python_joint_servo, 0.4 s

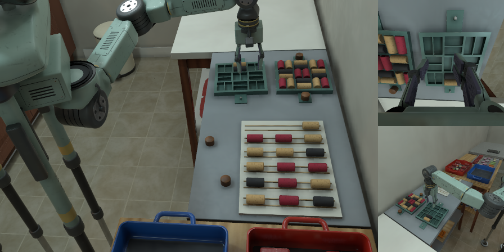R joints -60 103 82 87 77 98 81, 764 142 81, 2 0 -100, -94 34 -2, 54. Torso joints 617. Base. Camera 372 -873 795, 12 74 -66, 96 -25 -11
arm.servo_j([-1.043, 1.803, 1.423, 1.513, 1.351, 1.708, 1.411])
arm.gripper.move(0.054)
torso.move(0.617)
base.move(0.000, 0.000, 0.000)

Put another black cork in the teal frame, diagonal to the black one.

arm.servo_j([-0.856, 1.825, 1.442, 1.533, 1.328, 1.696, 1.215])
